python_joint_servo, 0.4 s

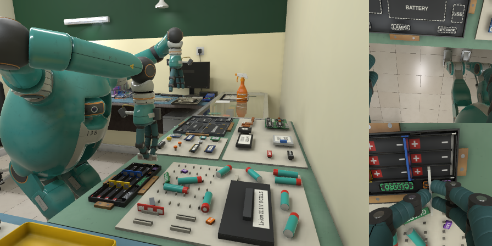R joints 123 80 -93 119 102 -77 -27, 455 -217 68, 0 2 -100, 1 100 2, 0, tips 0 -8 145, 12 7 146, -12 8 146. L joints 105 103 -49 126 -62 102 -35, 367 313 203, 0 0 -100, 0 -100 0, 126, tips 0 75 145, 12 -74 147, -12 -74 147. Torso joints 373. Base. Camera 767 -859 327, -29 93 -24, 96 29 -2
right.servo_j([2.154, 1.401, -1.626, 2.074, 1.776, -1.336, -0.469])
right.gripper.move(0.000)
right.move_thumb(0.000, -0.008, 0.145)
right.move_index(0.012, 0.007, 0.146)
right.move_middle(-0.012, 0.008, 0.146)
left.servo_j([1.837, 1.806, -0.859, 2.205, -1.086, 1.775, -0.619])
left.gripper.move(0.126)
left.move_thumb(0.000, 0.075, 0.145)
left.move_index(0.012, -0.074, 0.147)
left.move_middle(-0.012, -0.074, 0.147)
torso.move(0.373)
base.move(0.000, 0.000, 0.000)

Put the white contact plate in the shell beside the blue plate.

right.servo_j([2.178, 1.340, -1.654, 2.193, 1.746, -1.279, -0.292])
right.move_thumb(0.000, 0.004, 0.139)
right.move_index(0.012, -0.002, 0.142)
right.move_middle(-0.012, -0.001, 0.142)
left.servo_j([1.841, 1.806, -0.856, 2.205, -1.083, 1.778, -0.618])
torso.move(0.372)
